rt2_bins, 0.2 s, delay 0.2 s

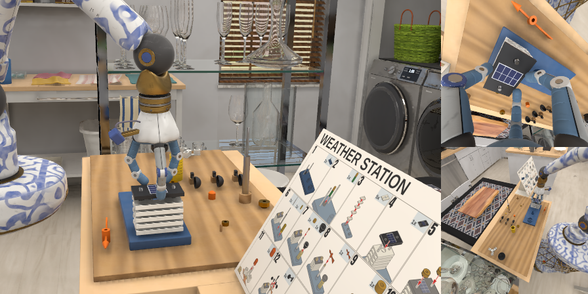R 410 -214 1006, 2 7 -100, -2 100 7, 53, tips 0 -50 147, 21 18 144, -21 18 145. Base. Camera 281 -1132 1336, 26 93 -27, 96 -26 3

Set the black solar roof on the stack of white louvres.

0 128 128 124 127 127 128 186 128 128 128 128 128 128 128 128 128 128 128 128
